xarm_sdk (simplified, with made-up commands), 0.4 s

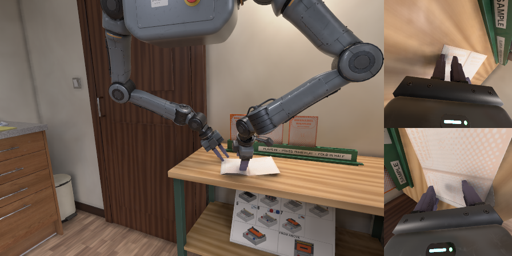R 195 -171 833, 52 14 -84, -82 -22 -54, 65. L 265 -86 822, 19 -54 -82, 27 -77 57, 17. Base. Camera -692 -223 1164, 94 28 -21, 28 -96 -3
right.set_servo_cartesian([195.0, -170.8, 833.1, -147.6, -0.2, -75.1])
right.set_gripper_position(587)
left.set_servo_cartesian([264.6, -86.0, 821.8, 145.1, 0.1, 19.2])
left.set_gripper_position(158)
base.move(0.0, 0.0, 0.0)

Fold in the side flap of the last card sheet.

right.set_servo_cartesian([194.9, -170.6, 827.8, -147.1, -0.3, -75.0])
right.set_gripper_position(597)
left.set_servo_cartesian([262.5, -86.1, 821.3, 145.0, 0.2, 19.3])
left.set_gripper_position(160)
